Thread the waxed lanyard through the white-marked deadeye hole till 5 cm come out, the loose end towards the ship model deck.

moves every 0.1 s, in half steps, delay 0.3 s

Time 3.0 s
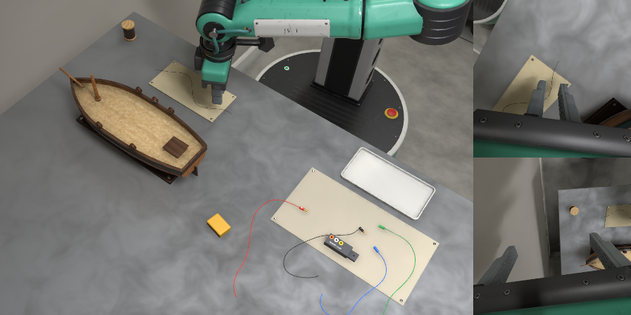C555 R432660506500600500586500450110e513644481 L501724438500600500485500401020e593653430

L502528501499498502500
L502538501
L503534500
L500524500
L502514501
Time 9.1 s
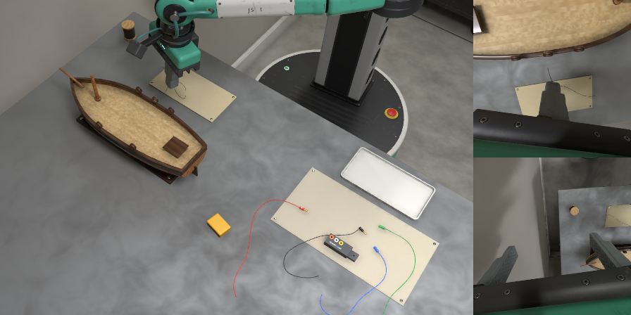C555 R432660506500600500586500450110e513644481 L477713437489599500443494582000e576649440

L501502496486502520500
L502502494482504526500
L502502494479504529500
L499502494481504531500
L496502495482504529500e535500478
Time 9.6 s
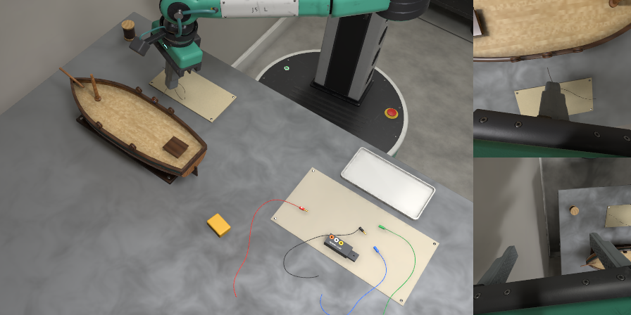C555 R432660506500600500586500450110e513644481 L477714436483598495444494583000e580649438

L496500495489504519500
L498498496
L500498497499500502500
hold
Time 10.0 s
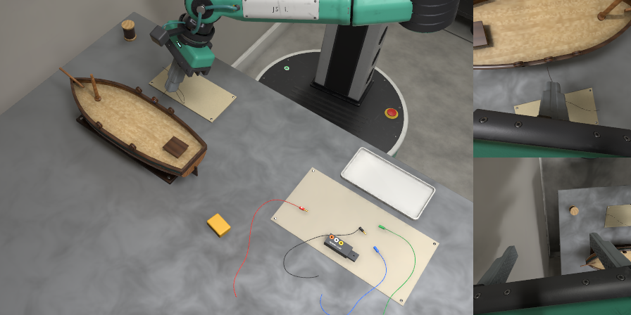C555 R432660506500600500586500450110e513644481 L476715435462591482448495585000e588648431

hold
L503498502
hold
hold
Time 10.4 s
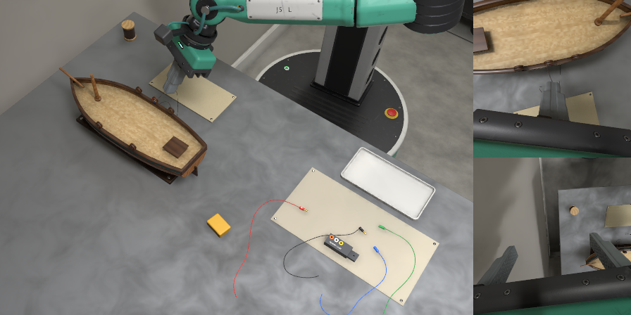C555 R432660506500600500586500450110e513644481 L476715434458589481449495586000e589648431

hold
hold
hold
hold
